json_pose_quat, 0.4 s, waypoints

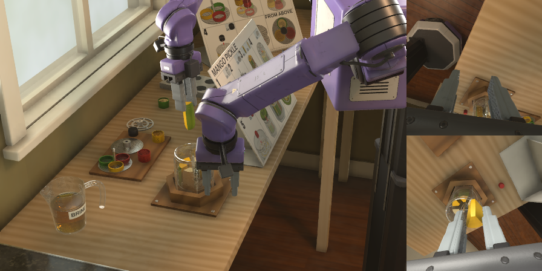R 467 39 223, -7 6 -100, -70 -71 1, 28. L 400 334 167, -2 -21 -98, 99 -12 0, 46. Base. Camera 466 1516 944, -2 -88 -48, -100 4 -3
{"right": {"position": [0.467, 0.039, 0.223], "rotation": [0.013, -0.924, 0.379, 0.045], "gripper": 0.028}, "left": {"position": [0.400, 0.334, 0.167], "rotation": [0.073, 0.744, 0.660, -0.078], "gripper": 0.046}, "base": [0.000, 0.000, 0.000]}

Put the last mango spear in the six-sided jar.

{"right": {"position": [0.446, 0.112, 0.177], "rotation": [0.020, -0.898, 0.437, 0.048], "gripper": 0.024}}
